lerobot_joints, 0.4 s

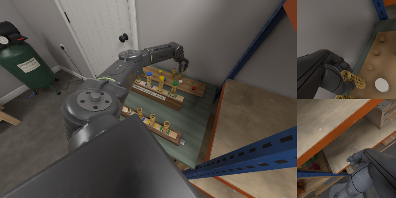R joints 111 126 -132 125 -76 56 -141, 264 -329 105, -14 87 -48, 76 -21 -62, 81, tips 13 -10 103, 18 89 104, 3 90 105, -11 90 102, -24 88 86. L joints 66 49 -69 52 78 -45 -3, 663 432 88, 0 0 -100, -100 5 0, 18, tips 12 -24 104, 20 -53 106, 5 -56 105, -8 -34 53, -18 -33 47. Torso joints 792. Base. Head 53 53. Camera 97 60 594, 36 49 -80, 80 -60 0
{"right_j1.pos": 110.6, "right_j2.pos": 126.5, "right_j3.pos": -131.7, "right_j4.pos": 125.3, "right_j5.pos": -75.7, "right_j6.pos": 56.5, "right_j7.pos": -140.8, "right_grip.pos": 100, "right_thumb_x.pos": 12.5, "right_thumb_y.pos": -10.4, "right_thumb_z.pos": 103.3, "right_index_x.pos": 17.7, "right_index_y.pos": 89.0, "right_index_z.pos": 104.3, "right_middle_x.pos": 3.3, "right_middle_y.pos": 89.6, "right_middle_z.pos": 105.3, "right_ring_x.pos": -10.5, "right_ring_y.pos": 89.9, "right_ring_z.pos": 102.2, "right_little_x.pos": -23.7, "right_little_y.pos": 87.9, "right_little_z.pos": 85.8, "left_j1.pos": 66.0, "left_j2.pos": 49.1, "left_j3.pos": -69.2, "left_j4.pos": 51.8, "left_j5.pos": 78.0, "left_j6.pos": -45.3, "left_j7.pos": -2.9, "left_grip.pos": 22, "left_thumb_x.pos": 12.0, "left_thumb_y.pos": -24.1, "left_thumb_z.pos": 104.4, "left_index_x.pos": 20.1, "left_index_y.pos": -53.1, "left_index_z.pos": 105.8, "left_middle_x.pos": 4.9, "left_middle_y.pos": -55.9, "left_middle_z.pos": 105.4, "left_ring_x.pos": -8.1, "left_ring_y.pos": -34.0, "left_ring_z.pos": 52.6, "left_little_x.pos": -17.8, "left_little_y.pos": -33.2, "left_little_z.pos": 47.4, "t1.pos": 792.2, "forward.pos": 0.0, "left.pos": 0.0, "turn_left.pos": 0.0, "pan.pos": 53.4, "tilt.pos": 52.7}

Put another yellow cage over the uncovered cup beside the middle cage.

{"right_j1.pos": 110.6, "right_j2.pos": 126.5, "right_j3.pos": -131.6, "right_j4.pos": 125.3, "right_j5.pos": -75.7, "right_j6.pos": 56.5, "right_j7.pos": -140.8, "right_grip.pos": 100, "right_thumb_x.pos": 12.5, "right_thumb_y.pos": -10.3, "right_thumb_z.pos": 103.3, "right_index_x.pos": 17.8, "right_index_y.pos": 89.0, "right_index_z.pos": 104.3, "right_middle_x.pos": 3.3, "right_middle_y.pos": 89.6, "right_middle_z.pos": 105.3, "right_ring_x.pos": -10.6, "right_ring_y.pos": 89.9, "right_ring_z.pos": 102.2, "right_little_x.pos": -23.7, "right_little_y.pos": 87.8, "right_little_z.pos": 85.8, "left_j1.pos": 70.2, "left_j2.pos": 63.6, "left_j3.pos": -66.9, "left_j4.pos": 73.5, "left_j5.pos": 83.7, "left_j6.pos": -55.6, "left_j7.pos": -6.0, "left_grip.pos": 4, "left_thumb_x.pos": 14.0, "left_thumb_y.pos": -32.8, "left_thumb_z.pos": 102.4, "left_index_x.pos": 19.1, "left_index_y.pos": -46.9, "left_index_z.pos": 104.5, "left_middle_x.pos": 4.9, "left_middle_y.pos": -53.0, "left_middle_z.pos": 103.9, "left_ring_x.pos": -8.1, "left_ring_y.pos": -33.9, "left_ring_z.pos": 50.0, "left_little_x.pos": -17.9, "left_little_y.pos": -33.7, "left_little_z.pos": 44.8, "t1.pos": 792.0, "forward.pos": 0.0, "left.pos": 0.1, "turn_left.pos": 0.0, "pan.pos": 53.4, "tilt.pos": 52.7}
